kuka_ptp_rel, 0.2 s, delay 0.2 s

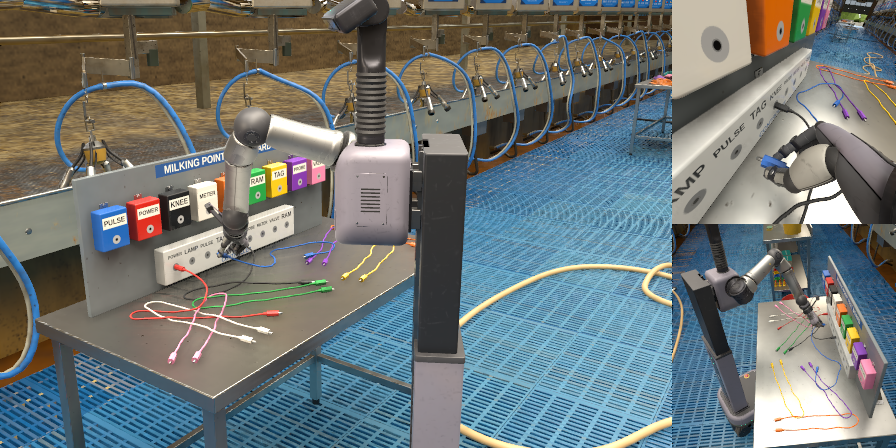R joints 115 -17 -22 109 94 15 48, 479 -323 883, 60 -16 -78, -48 -86 -20, 4, tips 14 26 105, 15 48 106, 5 38 52, -9 36 46. Torso joints 822. Base. Camera -14 1433 1530, 9 -95 -30, -100 -10 0

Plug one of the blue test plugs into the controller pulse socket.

PTP_REL {A1 -0.21, A2 1.05, A3 0.54, A4 -1.20, A5 0.97, A6 1.11, A7 -1.52}
GRIP(0.0)
